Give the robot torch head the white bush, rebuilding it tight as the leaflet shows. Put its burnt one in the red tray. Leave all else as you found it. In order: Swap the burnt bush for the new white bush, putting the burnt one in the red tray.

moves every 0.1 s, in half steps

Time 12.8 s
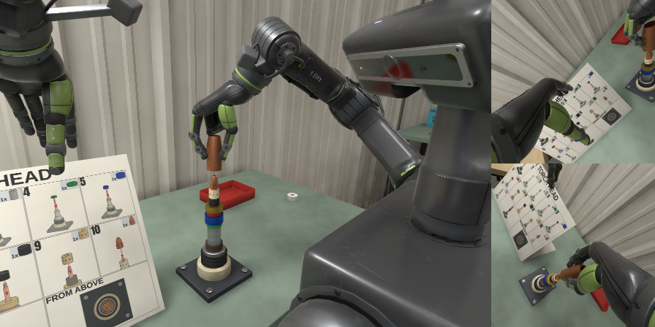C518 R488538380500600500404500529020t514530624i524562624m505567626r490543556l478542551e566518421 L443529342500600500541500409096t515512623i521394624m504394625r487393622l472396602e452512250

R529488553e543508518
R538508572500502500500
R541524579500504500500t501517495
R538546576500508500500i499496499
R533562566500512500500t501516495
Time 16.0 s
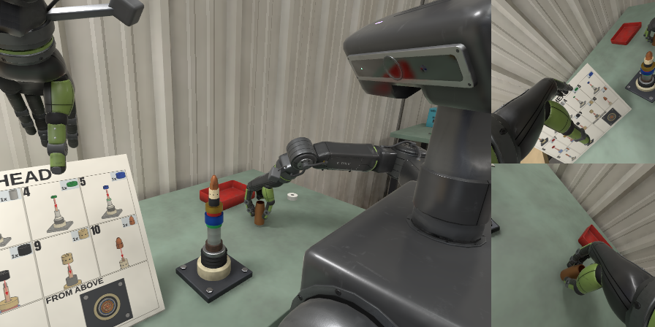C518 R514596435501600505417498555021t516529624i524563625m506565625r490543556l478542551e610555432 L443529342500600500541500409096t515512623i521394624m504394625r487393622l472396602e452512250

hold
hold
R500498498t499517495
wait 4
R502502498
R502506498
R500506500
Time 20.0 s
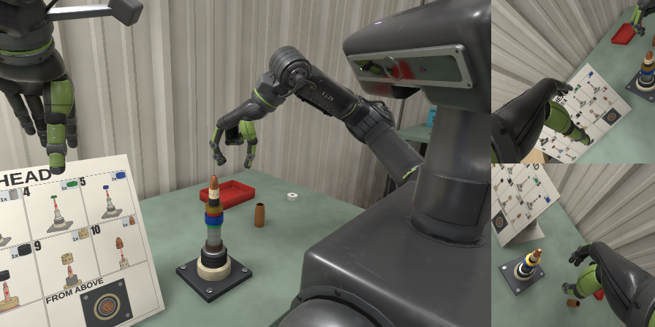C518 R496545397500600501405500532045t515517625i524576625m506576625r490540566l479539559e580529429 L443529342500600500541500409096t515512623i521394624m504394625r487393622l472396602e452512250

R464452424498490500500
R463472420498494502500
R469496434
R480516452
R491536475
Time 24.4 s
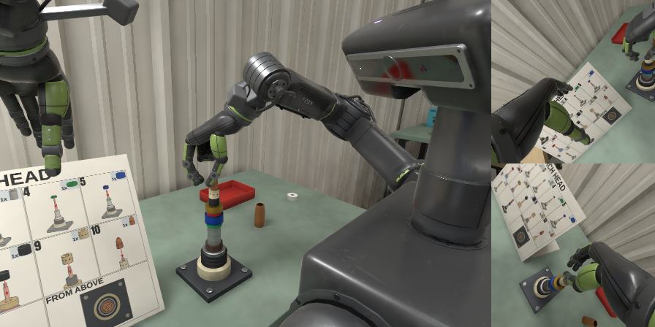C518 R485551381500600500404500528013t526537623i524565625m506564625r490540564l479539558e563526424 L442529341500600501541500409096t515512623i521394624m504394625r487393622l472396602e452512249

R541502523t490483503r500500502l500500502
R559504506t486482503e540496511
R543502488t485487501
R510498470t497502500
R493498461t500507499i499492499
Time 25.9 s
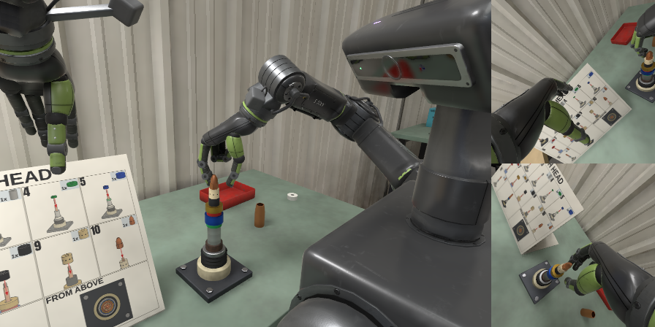C518 R492552383499600500404499529024t514529624i524570627m506565626r490540566l479539559e569527426 L443529342500600500541500409096t515512623i521394624m504394625r487393622l472396602e452512250

R510496468
R497498462i500493498
R491498465i500490498
R471498480t501500500i499491498
R454498500i500497499
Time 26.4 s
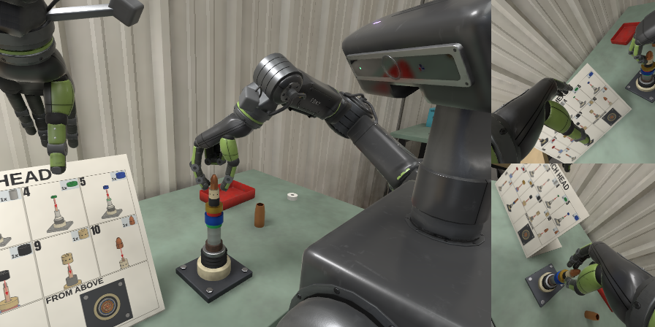C518 R488552377500600500404500529021t515529624i524563625m506567626r490540566l479539559e564524424 L443529342500600500541500409096t515512623i521394624m504394625r487393622l472396602e452512250

R468498520i500501500m500496498
R494500531m500499499
R511500535i500502501
R517500534t496501500
R535500520
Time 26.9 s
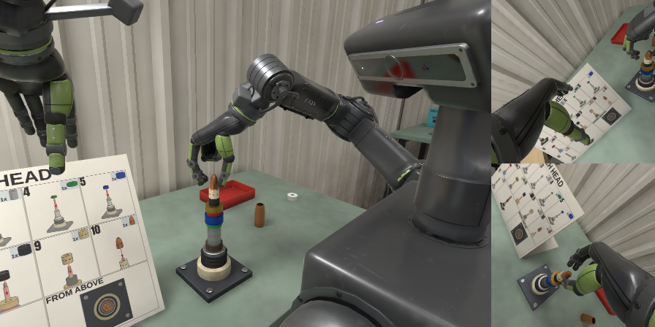C518 R487552383500600500404500529024t517526625i524565626m506565625r490540566l479539559e565527425 L443529342500600500541500409096t515512623i521394624m504394625r487393622l472396602e452512250

R550498495t494505499
R535496475t499502500
R510496466
R497498462t501500500i499493498e482482486
R492500467i499490498
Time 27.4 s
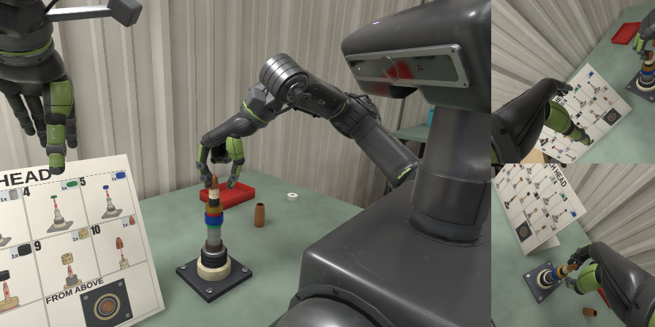C518 R492552379500600501404500529025t515529624i524569626m505568626r490540566l479539559e568525425 L443529342500600500541500409096t515512623i521394624m504394625r487393622l472396602e452512250

R471500480i499491498m501499500
R453500498i500496499
R468498520i500501500m500496499
R496500529i500503501m500499500
R519498518
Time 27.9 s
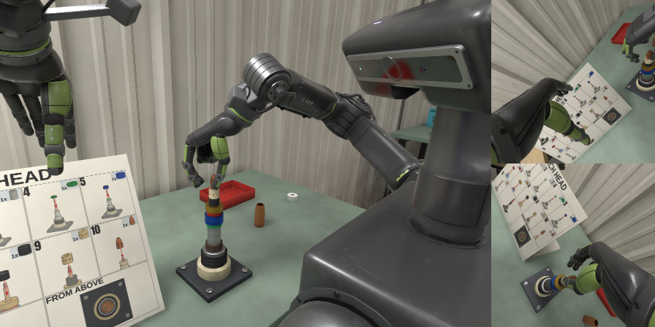C518 R485552380500600500404500528023t519527625i523564625m506565625r490540566l479539559e563525423 L443529341500600500541500409096t515512623i521394624m504394625r487393622l472396602e452512250

R527498506
R518498502t495502499
hold
R502498498t499500500
Rt501499500
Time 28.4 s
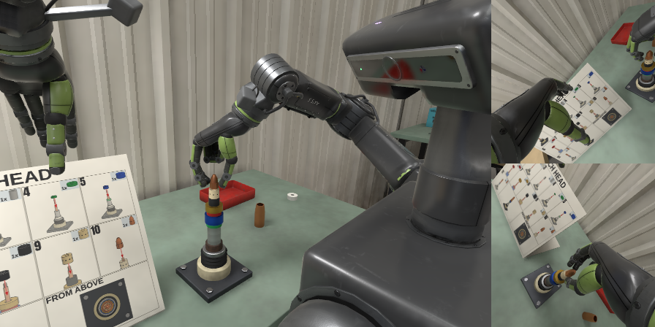C518 R488552380500600500404500528022t514529624i523565626m506565625r490540566l479539559e566525424 L443529342500600500541500409096t515512623i521394624m504394625r487393622l472396602e452512250

hold
hold
R523498507
R540498513
R528496500
R508498481
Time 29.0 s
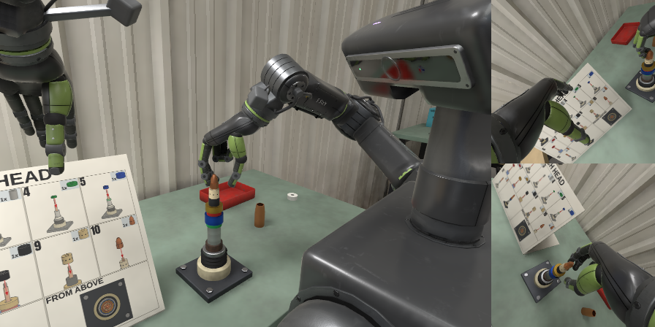C518 R492552381499600500404499529026t515528624i524573627m506565625r490540566l479539559e570526426 L443529342500600500541500409096t515512623i521394624m504394625r487393622l472396602e452512250

R497498466i499490498
R492498467i499489497
R471498480i499490498
R453498498
R468500518i500502501m501496499
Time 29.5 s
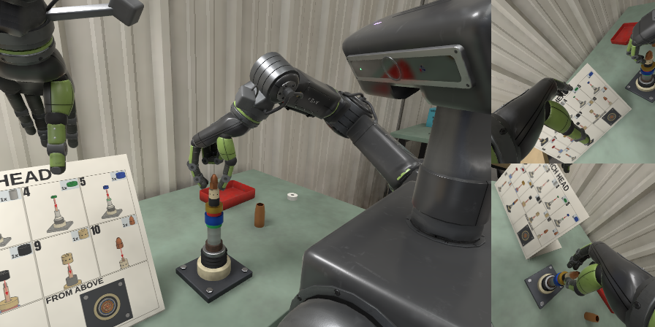C518 R486551377500600500404500528021t515528624i523561624m506566625r490540566l479539559e563524423 L443529342500600500541500409096t515512623i521394624m504394625r487393622l472396602e452512250

R494500531m500499500
R511498535
R517498534t496502500i500502500m500501500
R537500517
R550500493t495506499
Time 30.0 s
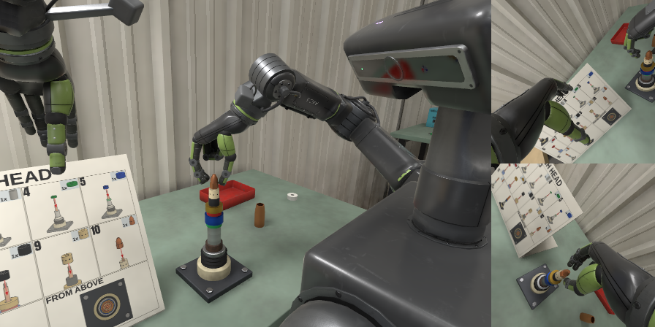C518 R489552383500600500404500528023t515527624i523565625m507565625r490540566l479539559e568527426 L443529342500600500541500409096t515512623i521394624m504394625r487393622l472396602e452512250

R535498475t499501500
R510496468
R497498462t501499500i500492499
R491498465i500490499
R471498480t501500500i500491498
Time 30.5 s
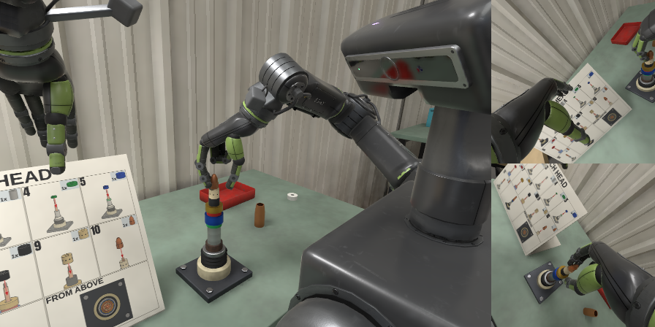C518 R491552378500600500404500529026t514528624i524566626m506572627r490540566l479539559e566524424 L443529342500600500541500409096t515512623i521394624m504394625r487393622l472396602e452512250

R454498502i500497499m501492498
R469500522i500501500m500495499
R494500531i500503501m500499500
R511500535
R517498534
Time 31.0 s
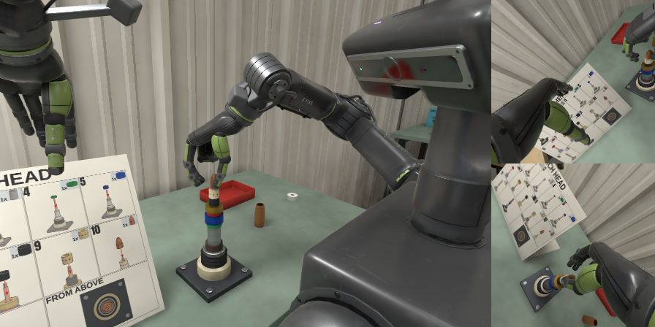C518 R486552381500600500404500528025t521525625i524565625m507565625r490540566l479539559e564526424 L443529341500600500541500409096t515512623i521394624m504394625r487393622l472396602e452512250

R535498518t493504499e534500512
R550498493t495505499e535492507
R535498475t499501500
R510498468
R497498462i500492498
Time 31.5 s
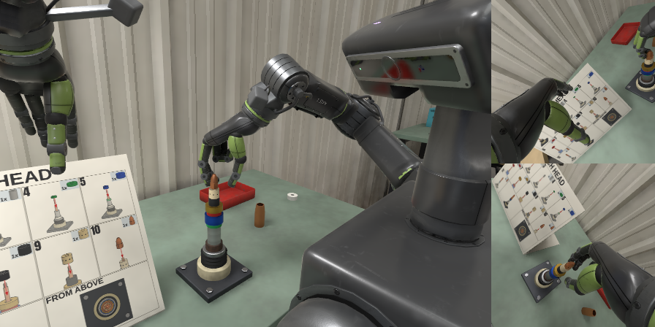C518 R492552380500600500404500529025t514529624i524573627m507565625r490540566l479539559e569525425 L443529342500600500541500409096t515512623i521394624m504394625r487393622l472396602e452512250

R492498467t501500500i499490498
R471498480i499491498
R454500500i499497500
R468500520i500501500m500496498
R494500531i500503501m500499500
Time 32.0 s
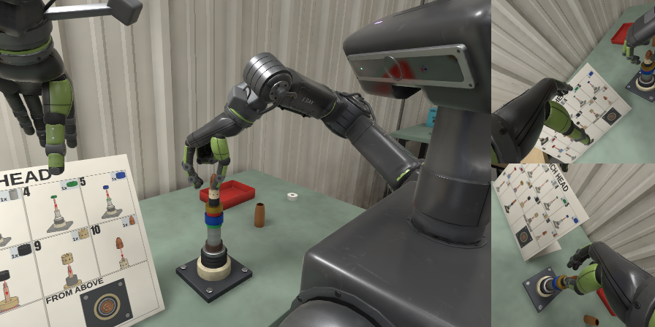C518 R485552378500600500404500528021t515528624i523563625m507565625r490540566l479539559e562525423 L443529341500600500541500409096t515512623i521394624m504394625r487393622l472396602e452512250

R511498535
R519498534
R537498517t493504499
R550498495t494505499
R535498475t499501500
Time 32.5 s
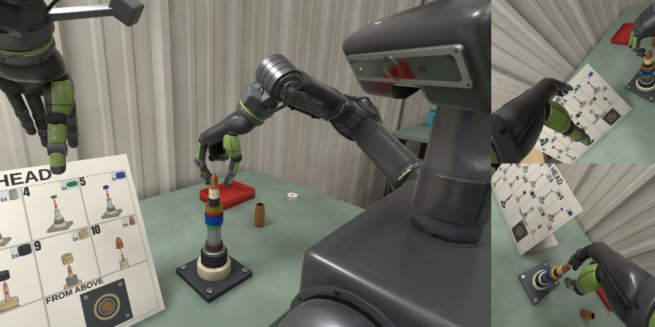C518 R492552383500600500404500529023t514528624i524567626m507565626r490540566l479539559e570526426 L443529342500600500541500409096t515512623i521394624m504394625r487393622l472396602e452512250

R510498466
R497498462i500492498
R492498467t501500500i500489498
R471498480i499490498m501499499
R453498498i500496499m501494498
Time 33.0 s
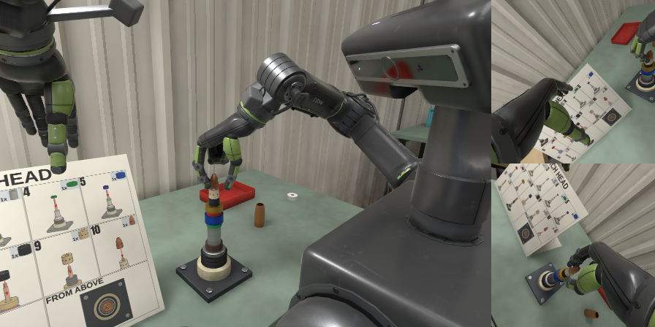C518 R489552377500600500404500529023t515528624i524563625m506569626r490540566l479539559e565524423 L443529342500600500541500409096t515512623i521394624m504394625r487393622l472396602e452512250

R466500519i500501500m500496498
R494500531i500503501m500499500
R511498535
R519498534
R537500517t494504499
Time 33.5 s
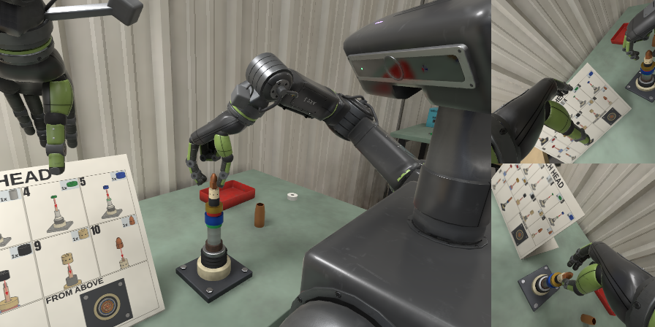C518 R487551383500600500404500528025t516525625i524565626m507565625r490540566l479539559e566526425 L443529342500600500541500409096t515512623i521394624m504394625r487393622l472396602e452512250

R550500493t497504499
R535498475t499501500e516486498
R510496466
R497498462t501500500i500493498
R492498467i500490498
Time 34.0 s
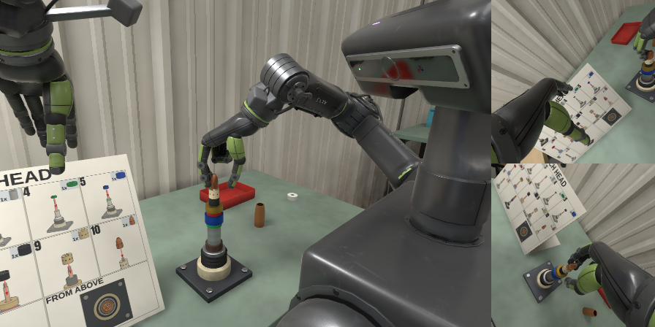C518 R492552379500600501404499529026t514528624i524570627m506568626r490540566l479539559e568524425 L442529342500600500541500409096t515512623i521394624m504394625r487393622l472396602e452512250

R471498482i499491498
R454500502i500498500m500493498
R467500523i500501500
R496500529
R519498518i500502500
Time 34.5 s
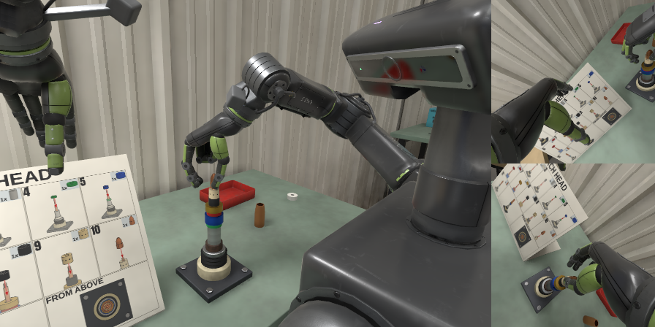C518 R485552379500600500404500528023t518527625i524564625m506565625r490540566l479539559e564525423 L443529341500600500541500409096t515512623i521394624m504394625r487393622l472396602e452512250

R527498504
R518498498t497503499m500501500
Rt499501500
hold
hold
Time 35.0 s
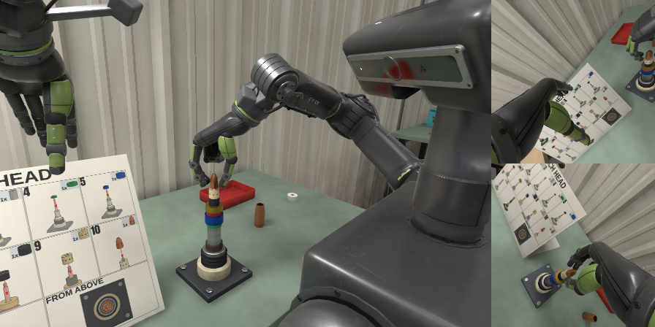C518 R488552380500600500404500528022t515529624i524565625m506566625r490540566l479539559e566525424 L443529342500600500541500409096t515512623i521394624m504394625r487393622l472396602e452512250

R523498509
R540496513
R530496500
R507498479
R497498466i499491499
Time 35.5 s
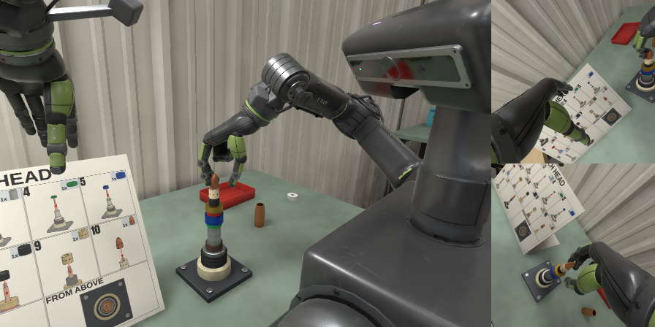C518 R492551380499600500404500529026t515529624i525573626m506566625r490540566l479539559e569525425 L443529342500600500541500409096t515512623i521394624m504394625r487393622l472396602e452512250

R492498469i499489498
R472498484i499492499m501496499
R454500504i500499500m501492498
R469500522i500502501
R494500531i500503500m500499500
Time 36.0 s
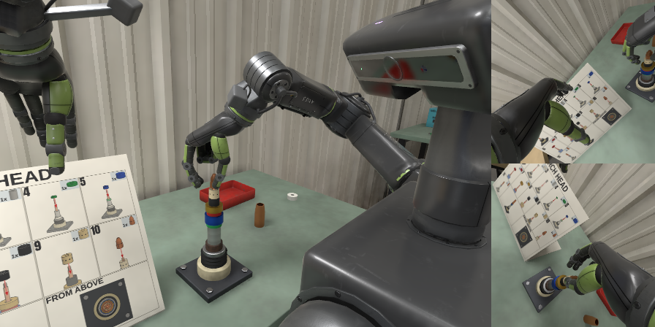C518 R485551378500600500404500528021t515528625i524563625m506565625r490540566l479539559e563525423 L443529341500600500541500409096t515512623i521394624m504394625r487393622l472396602e452512250

R510498533i500502500
R516498532
R534500514t497506499
R549500491
R537498475t500501500
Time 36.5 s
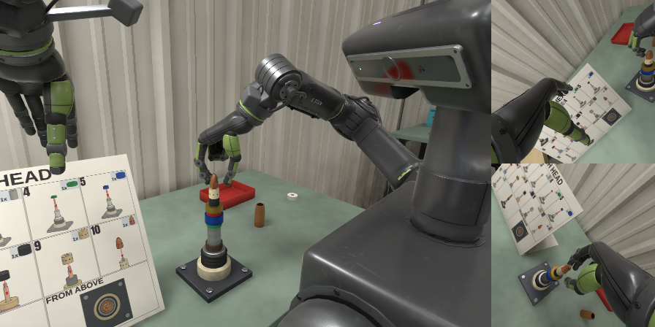C518 R490552383500600500404500528022t514528624i524565625m506565625r490540566l479539559e569526426 L443529342500600500541500409096t515512623i521394624m504394625r487393622l472396602e452512250

R510496468t501499500
R497498462i500493499
R492498469i499490498
R471498482i499492498e472490486
R454500502i499498500m501492498e470496488
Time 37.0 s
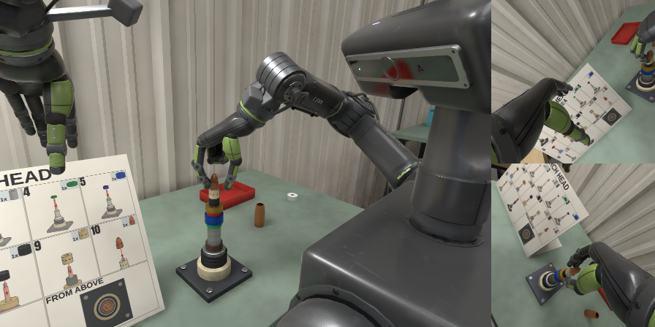C518 R489551376500600500404500528023t515528624i524563625m506568626r490540566l479539559e565523423 L443529342500600500541500409096t515512623i521394624m504394625r487393622l472396602e452512250

R469498522i500502501
R496500529m500499500
R519498518m500501500
R527498504t497502500
R518498498t497503499
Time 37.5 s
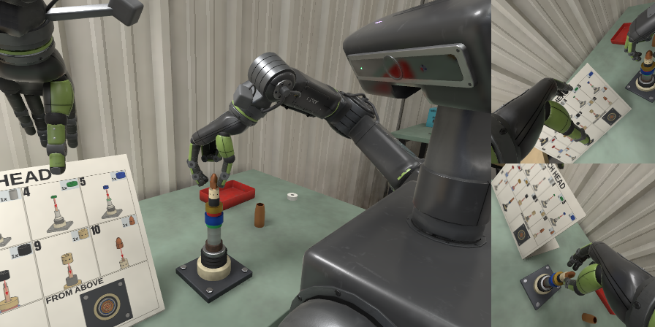C518 R488551380500600500404500528023t516527625i524565626m507565625r490540566l479539559e566525424 L443529342500600500541500409096t515512623i521394624m504394625r487393622l472396602e452512250

Rt499501500
hold
hold
Rt500505500i500494500m500495500
R504496501
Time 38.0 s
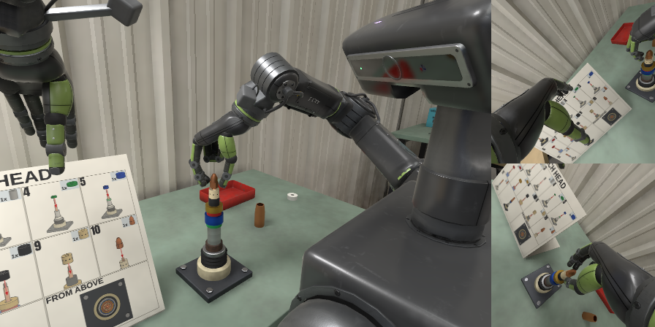C518 R488551380500600500404500528022t515528625i524565626m507565625r490540566l479539559e566524424 L443529342500600500541500409096t515512623i521394624m504394625r487393622l472396602e452512250

Rt500506500i500494500m500495500
Rt500505500i500493500m500495500
Rt500505500i500494500m500495500
Rt500500499i500493499m500495500
Rt501504499i499497499m500499500
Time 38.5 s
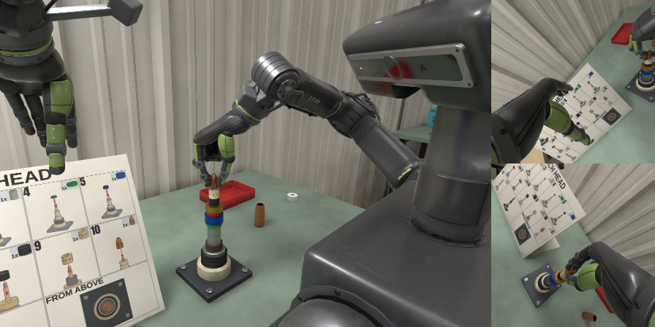C518 R488551380500600500404500528008t514534625i524556626m507557626r490540566l479539559e566524424 L443529342500600500541500409096t515512623i521394624m504394625r487393622l472396602e452512250

Rt502511497i499495498m499497498r500500498l500501499
Rt502518494i498494497m499495497r500500497l501500497
R502498500t502515495
Rt502512496i498494498m500497498r500500497l501501497
Rt502510497m500496498r500500497l501500497
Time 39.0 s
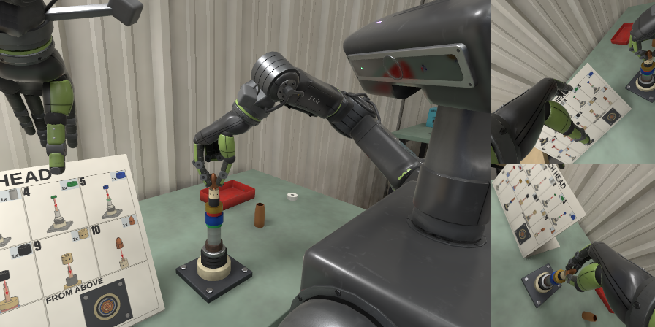C518 R488551380500600500404500528005t514536624i524555626m506557625r490540563l479539556e566524424 L443529342500600500541500409096t515512623i521394624m504394625r487393622l472396602e452512250

hold
Rt502512496i499493497r500500497l500500498
R502492502l500500498
R502484502t502513496i498493497r500501497
R502480502t502511497i498494498l500501498
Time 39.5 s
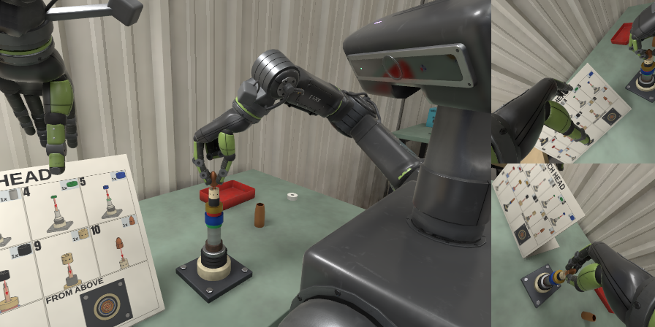C518 R488550380500600500404500528005t515536624i524555625m506557625r491540559l479539553e566524424 L443529342500600500541500409096t515512623i521394624m504394625r487393622l472396602e452512250

R502480500
R499474506r499501499
R494468517r499501499l500501499
R483478539
R472494560
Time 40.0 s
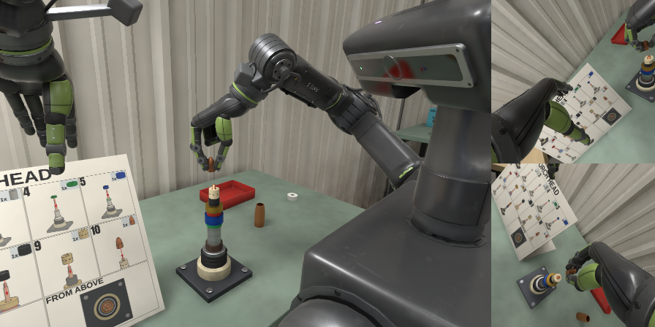C518 R486543384500600500404500528005t515536624i524556626m506557625r490542557l478541551e566522423 L443529342500600500541500409096t515512623i521394624m504394625r487393622l472396602e452512250

R465518573500502500500i498492497r500502499l500501500
R463540573500504500500t502512496
R467564567500506500500t502514495i498491496m500495497
R471580558500506500500t502515494m500494497
R477588552502506502500t502515495
